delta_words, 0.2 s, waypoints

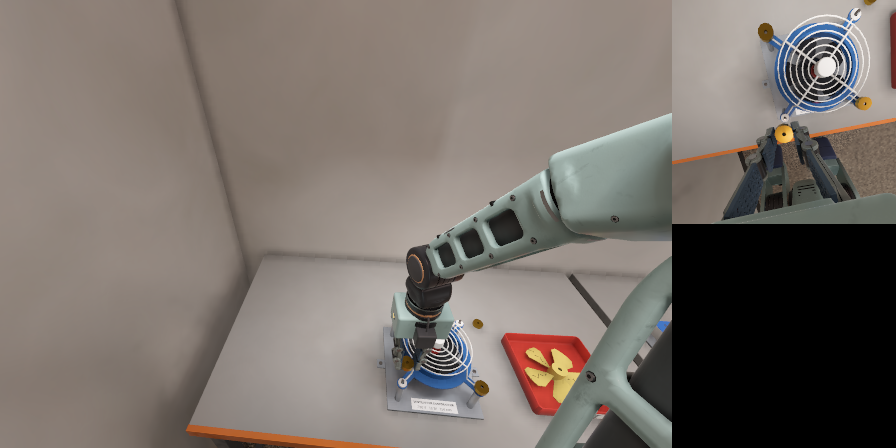R 154 582 310, 0 100 0, 100 0 -3, 27. Base. Camera 1574, 0 58 81, 100 0 0

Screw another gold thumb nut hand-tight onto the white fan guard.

R right 2 down 8 near 1 ccw 9 close 7 B500500500
